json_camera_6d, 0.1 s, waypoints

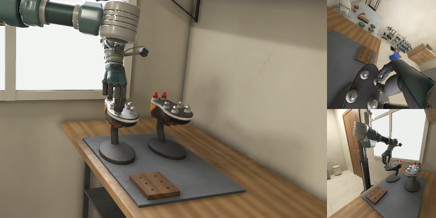R -147 -9 1311, -10 96 26, 22 27 -94, 11, tips 14 34 124, 24 60 126, 6 59 125, -10 42 57, -22 41 52. Base. Camera 533, 10 -96 -25
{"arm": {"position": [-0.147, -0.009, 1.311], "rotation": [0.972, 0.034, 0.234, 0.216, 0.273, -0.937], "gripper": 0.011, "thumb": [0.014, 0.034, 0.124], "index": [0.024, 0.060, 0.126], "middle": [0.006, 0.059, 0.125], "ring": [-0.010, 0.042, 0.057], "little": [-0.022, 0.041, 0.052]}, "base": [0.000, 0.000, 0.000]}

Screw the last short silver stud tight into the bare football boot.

{"arm": {"position": [-0.147, -0.009, 1.310], "rotation": [0.898, 0.194, -0.396, -0.430, 0.194, -0.882], "gripper": 0.000, "thumb": [0.017, 0.045, 0.121], "index": [0.023, 0.054, 0.123], "middle": [0.006, 0.056, 0.123], "ring": [-0.010, 0.043, 0.056], "little": [-0.021, 0.041, 0.052]}, "base": [0.000, 0.000, 0.000]}
